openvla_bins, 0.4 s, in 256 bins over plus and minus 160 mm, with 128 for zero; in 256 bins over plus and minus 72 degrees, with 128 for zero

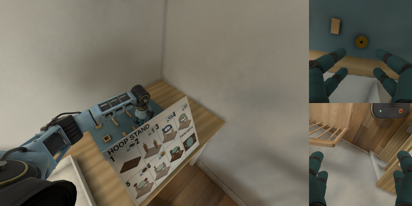R 426 191 247, 0 70 72, -94 -25 24, 112, tips 19 -66 131, 19 66 131, -19 66 131, -19 -66 131. L -55 101 739, 3 62 78, 60 -64 48, 44, tips 18 30 131, 19 -30 131, -19 -29 131, -19 30 131. Base. Head 20 46. Camera 681, 0 -70 -72

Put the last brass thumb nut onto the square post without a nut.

128 128 128 128 128 128 255 128 128 128 128 128 128 128 128 128 128 128 128 130 148 157 118 123 127 100 128 128 128 128 128 128 128 128 128 128 128 128 128 128 128 128 128
